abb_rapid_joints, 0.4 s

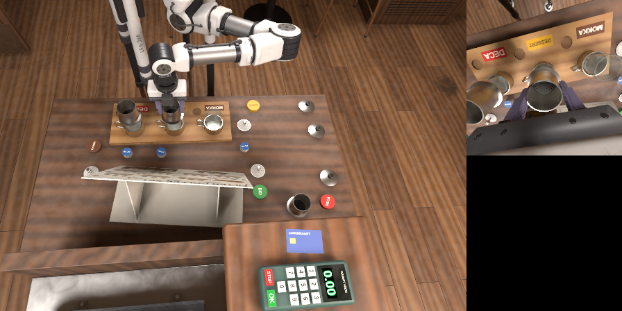R joints -35 99 75 139 -107 -93 -81, 487 -179 139, 1 0 -100, 42 91 0, 59. Torso joints 637. Base. Camera 1060 -339 973, -36 28 -89, 49 87 7
MoveAbsJ [-35.2,99.2,74.8,139.0,-107.1,-92.8,-80.6], vmax, fine, tool0;
g_MoveTo 58.9;
Set_torso [636.5];
Set_base [0.0,0.0,0.0];

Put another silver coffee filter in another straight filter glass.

g_MoveTo 73.0;
Set_base [-0.1,0.0,0.0];
